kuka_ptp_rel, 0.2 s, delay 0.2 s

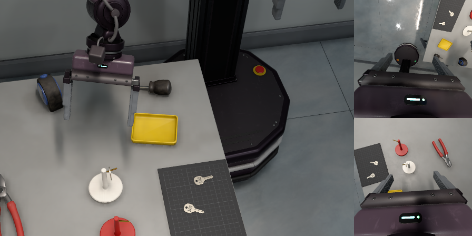R joints 0 76 0 106 -63 -34 110, 514 -483 165, 52 -23 -82, -30 -95 8, 110. L joints 130 -14 -118 61 -78 52 161, 504 -92 361, 0 0 -100, 0 -100 0, 110. Torso joints 811. Camera 1167 -551 1097, -54 19 -82, 26 96 4

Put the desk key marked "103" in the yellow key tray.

R: PTP_REL {A1 2.35, A2 -8.22, A3 -0.08, A4 -0.13, A5 2.02, A6 -11.56, A7 -0.56}
L: PTP_REL {A1 0.07, A2 -0.09, A3 -0.04, A4 -0.10, A5 -0.06, A6 0.12, A7 -0.06}
